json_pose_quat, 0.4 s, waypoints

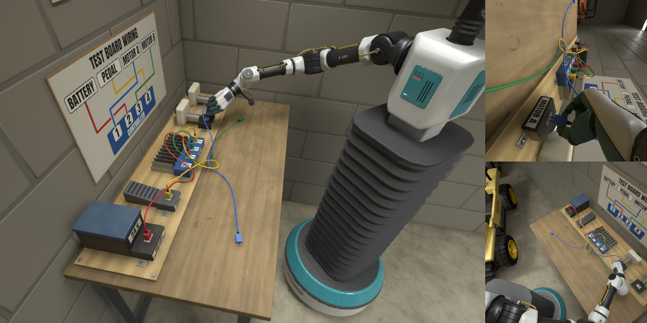R 486 -629 85, 63 -48 -62, 64 77 6, 7, tips 16 31 124, 17 60 125, 6 45 62, -10 43 56, -22 42 51. Base. Camera 920 360 782, -40 -61 -68, -87 50 6
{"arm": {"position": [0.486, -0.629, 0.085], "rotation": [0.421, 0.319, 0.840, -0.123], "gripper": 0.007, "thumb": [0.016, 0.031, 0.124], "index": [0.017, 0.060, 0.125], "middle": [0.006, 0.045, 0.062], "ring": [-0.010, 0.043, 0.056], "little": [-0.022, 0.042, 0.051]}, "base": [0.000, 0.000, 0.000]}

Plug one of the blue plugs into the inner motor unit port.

{"arm": {"position": [0.487, -0.629, 0.080], "gripper": 0.000, "thumb": [0.018, 0.047, 0.120], "index": [0.018, 0.045, 0.120], "ring": [-0.010, 0.044, 0.056]}}
